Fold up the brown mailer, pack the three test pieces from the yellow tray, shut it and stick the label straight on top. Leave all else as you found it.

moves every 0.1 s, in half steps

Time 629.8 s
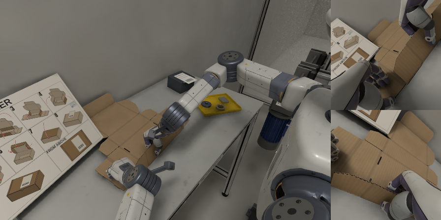C535 R500664408512599489426516566000t512537623i520548623m504551622r487553622l472556610e569591455 L476665376487597521553524418029t515475624i521431625m504431625r487430622l473428609e483621263

R492502509r501494498 L496508501
R493502508m501497498 L497508500t496502500
R495502506 L498508497
R496502505r501494497 L499508496t497502500
R498502504t509538478m500495497 L499508496
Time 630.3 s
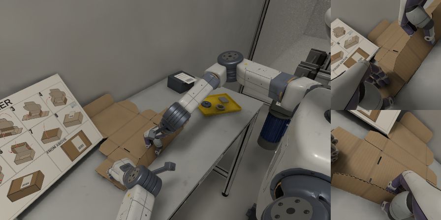C535 R500664407512599489426516566000t512537623i520548623m504551622r487553622l472556610e569591455 L477665375487597521553524418028t514473624i521431625m504431625r487430622l473428609e483621262

L502508496t498504501
R497504502m500495498l501496499 L502508496t498505501
R498502501m501497499 L502508496
R498502501 L499508496t499506501
Rm501496498 L499508496t499507501
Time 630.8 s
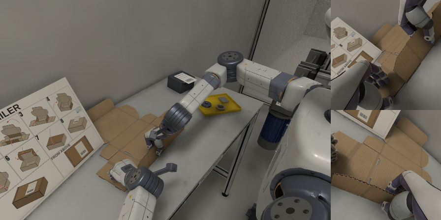C535 R501664407512599489426516566000t512537623i520548623m504551623r487553622l471556610e569591455 L478665374487597521552524418027t514473624i521431625m504431625r487430622l473428609e483621262

Rm500495497 L500508497
Lt499508501
Lt500509501
Rm500496498
hold
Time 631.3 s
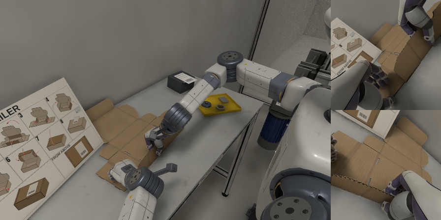C535 R501664407512599489426516566000t512537623i520547623m503551622r487553622l471555610e569591455 L478665374487597521552525418028t514474624i521431625m504431625r487430622l473428609e483621261

R497502502m501497499l500497499 Lt501509502
hold
Lt501509502
Rm500495498l501498499 Lt501510501
hold
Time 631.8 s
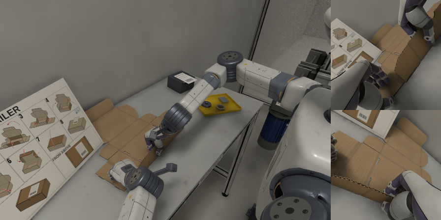C535 R501664407511599489426516566000t512537623i520548623m504551623r487553622l471555610e569591455 L478665374487597521552524418028t514474624i521431625m504431625r487430622l473428609e483621261

hold
Lt501510501
hold
Lt502510501
hold
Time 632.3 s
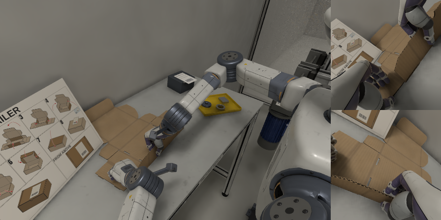C535 R501664407511599489426516566000t512537623i520548623m503551623r487553622l471555610e569591455 L478665374487597521552524418029t515475624i521431625m504431625r487430622l473428609e483621261

Lt502510501
hold
hold
R495504504 L499508498t501510502
R491504504 L497508500
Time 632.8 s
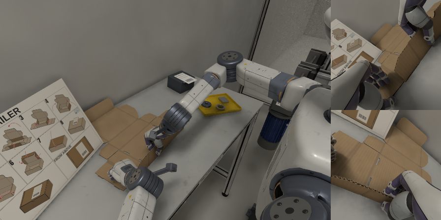C535 R501664407511599489426516566000t512537623i520547623m503551623r487553621l471555610e569591455 L477664374487597521552524418030t516476624i521431625m504431625r487430622l473428609e483621261

R489504506500500500500 L494510502
R486504505 L494510502
hold
L496512501t500507500
hold
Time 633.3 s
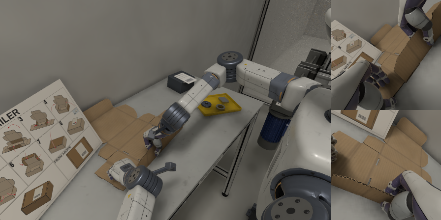C535 R500664407512599489426516565000t512537623i520547623m503551623r487553621l471555610e569591454 L477664374487597521552524418033t516478625i521431625m504431625r487430622l473428609e483621262

Lt499506500
Lt499505501
Lt499504501
Lt498504501
Lt498503500
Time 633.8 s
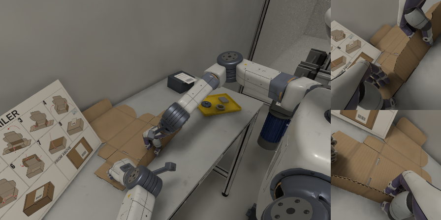C535 R499664407511599489426516565000t512537623i520547623m503551623r487553621l471555610e569591454 L477664374487597521552524418033t516478625i521431625m504431625r487430622l473428609e483621262

Lt498503500
Lt498502500
hold
Lt498501500
Lt497501500
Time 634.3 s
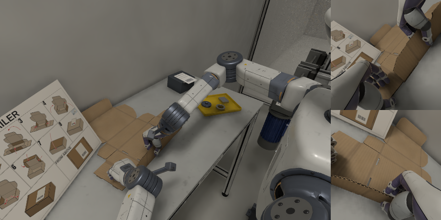C535 R499664407511599489426515565000t512537623i520548623m503551623r487553622l471555610e569591454 L477664374488597521553524418032t516478625i521431625m504431625r487430622l473428609e483621262

hold
Lt497500500
hold
hold
Lt497499500
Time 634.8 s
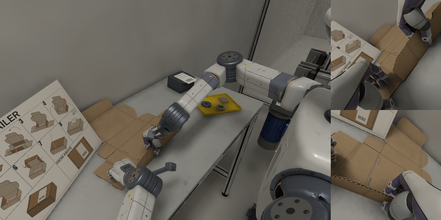C535 R499664408511599489426515565000t512537623i520548623m503551623r487553621l471555610e569591454 L477664374488597521553524418032t515478624i521431625m504431625r487430622l473428609e483621262

hold
hold
Lt497499500
hold
hold
